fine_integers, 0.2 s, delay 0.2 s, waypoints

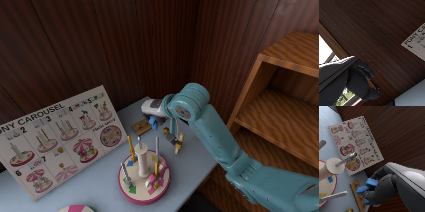R 482 -151 248, 29 -16 -94, 79 60 14, 15, tips 15 29 124, 21 59 125, 4 59 125. L 389 484 257, 57 31 -76, -67 -36 -65, 38, tips 15 -20 125, 21 -74 126, 4 -74 126. Base. Head -22 41. Camera 137 -31 639, 70 -28 -66, -37 -93 0
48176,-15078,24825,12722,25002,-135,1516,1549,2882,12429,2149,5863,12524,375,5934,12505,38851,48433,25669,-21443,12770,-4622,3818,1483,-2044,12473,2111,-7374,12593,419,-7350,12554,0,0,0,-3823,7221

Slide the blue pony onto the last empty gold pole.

47690,-5043,28235,14470,24065,-458,100,1712,4316,12037,2076,4916,12200,437,5471,12313,38863,48404,25568,-21442,12781,-4637,3899,1473,-2056,12473,2107,-7380,12590,422,-7356,12550,7,-40,0,-3813,7227
